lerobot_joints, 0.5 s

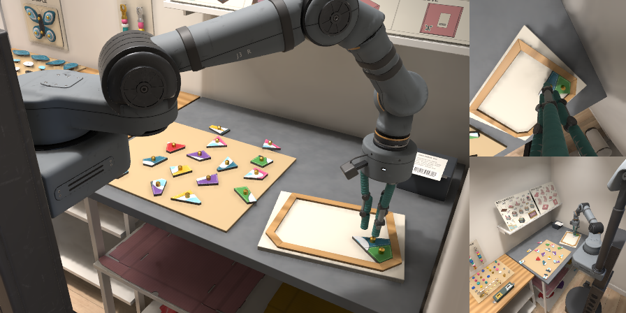R joints 72 -31 68 72 -12 46 -60, 453 -449 58, 0 -1 -100, 13 -99 1, 19. Torso joints 859. Base. Camera -350 -589 666, 74 45 -50, 52 -85 1
{"j1.pos": 72.1, "j2.pos": -31.2, "j3.pos": 68.2, "j4.pos": 72.0, "j5.pos": -12.3, "j6.pos": 46.0, "j7.pos": -60.0, "grip.pos": 15, "t1.pos": 858.5, "forward.pos": 0.0, "left.pos": 0.0, "turn_left.pos": 0.0}

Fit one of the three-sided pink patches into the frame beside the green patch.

{"j1.pos": 67.3, "j2.pos": -37.9, "j3.pos": 63.5, "j4.pos": 78.4, "j5.pos": -9.0, "j6.pos": 42.9, "j7.pos": -55.3, "grip.pos": 15, "t1.pos": 858.5, "forward.pos": 0.0, "left.pos": 0.0, "turn_left.pos": 0.0}
